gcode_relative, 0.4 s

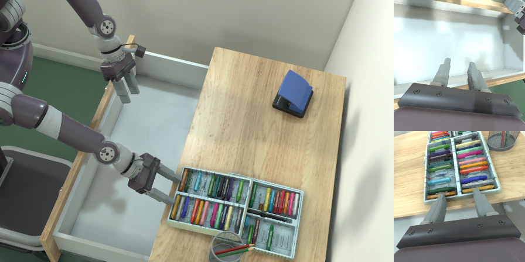R 690 -170 202, 82 0 -57, 0 -100 0, 60. L 490 74 249, 43 -31 -85, -24 -94 23, 40. Camera 825 -794 1490, -8 54 -84, 97 24 7

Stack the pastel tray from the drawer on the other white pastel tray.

T1 G91 G1 X50.2 Y1.4 Z4.8 A-0.5 B-6.8 C-0.4 S60.1
T2 G91 G1 X-81.5 Y32.1 Z-14.2 A0.0 B4.4 C-1.1 S40.0
